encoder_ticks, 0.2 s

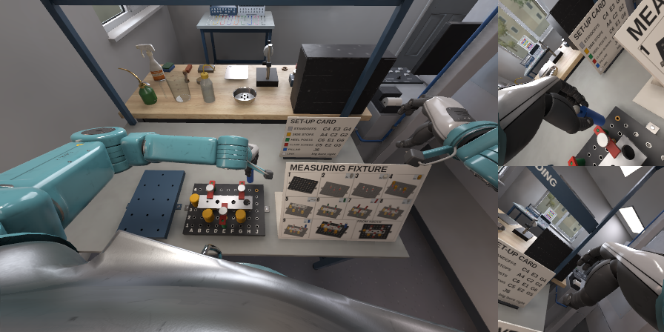R joints 42 63 -39 134 17 -69 62, 503 -271 384, 56 0 -83, 83 0 56, 65, tips 15 6 125, 24 87 125, 7 87 126. L joints 61 34 -83 119 26 -88 83, 426 96 185, 0 0 -100, -100 0 0, 19, tips 15 -28 124, 23 -62 125, 6 -62 126. Torso joints 471. Base. Head 14 53. Camera 98 16 659, 58 15 -80, 25 -97 0
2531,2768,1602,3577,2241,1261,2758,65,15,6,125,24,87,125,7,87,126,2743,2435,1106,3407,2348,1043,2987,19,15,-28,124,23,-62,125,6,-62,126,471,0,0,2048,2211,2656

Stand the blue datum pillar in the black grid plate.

2535,2761,1600,3588,2238,1245,2758,66,15,6,125,24,86,125,7,87,126,2741,2446,1106,3419,2345,1044,2990,4,14,-36,122,23,-60,124,6,-56,123,472,11,-14,2021,2210,2656
